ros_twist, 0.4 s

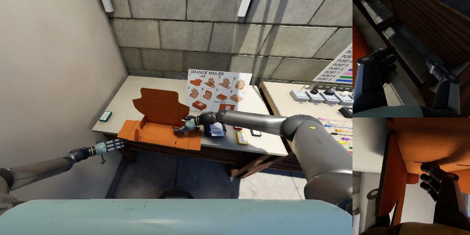R 576 0 839, 15 83 -54, -99 10 -13, 40, tips 0 -30 145, 23 28 146, 0 28 147, -23 28 146. L 494 402 728, 52 -72 -45, 21 62 -75, 68, tips 0 43 145, 23 -42 147, 0 -42 147, -23 -42 147. Base. Head 0 52. Camera 128 1 1495, 62 0 -79, 0 -100 0

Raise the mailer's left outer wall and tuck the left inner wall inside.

right_twist: {linear: {x: -0.001, y: 0.001, z: 0.000}, angular: {x: 0.00, y: 0.00, z: 0.00}}
right_gripper: {position: 0.026}
right_thumb: {thumb_x: 0.000, thumb_y: 0.000, thumb_z: 0.000}
right_index: {index_x: 0.000, index_y: 0.000, index_z: 0.000}
right_middle: {middle_x: 0.000, middle_y: 0.000, middle_z: 0.000}
right_ring: {ring_x: 0.000, ring_y: 0.000, ring_z: 0.000}
left_twist: {linear: {x: 0.043, y: -0.014, z: 0.166}, angular: {x: 0.41, y: 0.19, z: -0.33}}
left_gripper: {position: 0.078}
left_thumb: {thumb_x: 0.000, thumb_y: 0.000, thumb_z: 0.000}
left_index: {index_x: 0.000, index_y: 0.000, index_z: 0.000}
left_middle: {middle_x: 0.000, middle_y: 0.000, middle_z: 0.000}
left_ring: {ring_x: 0.000, ring_y: 0.000, ring_z: 0.000}
cmd_vel: {linear: {x: 0.000, y: 0.000}, angular: {z: 0.000}}
head: {pan: 0.00, tilt: 0.00}
